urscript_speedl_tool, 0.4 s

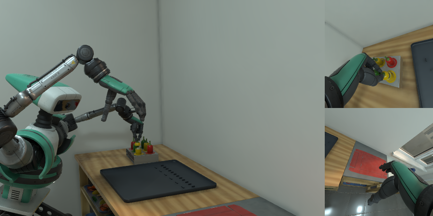R -128 187 1193, 0 100 0, 100 0 3, 96, tips 15 -12 123, 21 106 124, 4 106 125, -13 107 122, -28 104 102. L -147 445 2076, 0 100 0, -61 0 -79, 0, tips 15 -36 124, 16 -55 125, 6 -44 69, -10 -41 61, -22 -40 55. Base. Camera 579, 0 13 99, 100 3 0

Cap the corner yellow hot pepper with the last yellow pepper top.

speedl(in_tool([0.000, 0.000, 0.000, 0.00, 0.00, 0.00]), a=5) # right
rq_move(0) # right
set_thumb([0.000, 0.000, 0.000]) # right
set_index([0.000, 0.000, 0.000]) # right
set_middle([0.000, 0.000, 0.000]) # right
set_ring([0.000, 0.000, 0.000]) # right
set_little([0.000, 0.000, 0.000]) # right
speedl(in_tool([-0.001, -0.005, -0.001, 0.07, 0.00, 0.00]), a=5) # left
rq_move(254) # left
set_thumb([0.000, 0.000, 0.000]) # left
set_index([0.000, 0.000, 0.000]) # left
set_middle([0.000, 0.000, 0.000]) # left
set_ring([0.000, 0.000, 0.000]) # left
set_little([0.000, 0.000, 0.000]) # left
set_base([0.000, 0.000, 0.000])
